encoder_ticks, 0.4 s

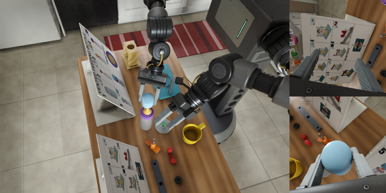R joints 94 -9 -88 70 -58 -12 -69, 593 203 204, 35 50 -79, 83 -56 1, 51. L joints 128 48 -123 126 -67 -32 -109, 589 351 280, 75 13 -64, -65 9 -75, 70. Torso joints 704. Camera 791 629 983, -21 -49 -85, -94 33 4
3122,1941,1050,2846,1385,1915,1265,51,3501,2591,650,3481,1285,1684,812,70,704

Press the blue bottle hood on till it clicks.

3122,1847,1014,2673,1375,1980,1214,42,3502,2590,650,3481,1285,1684,812,70,704
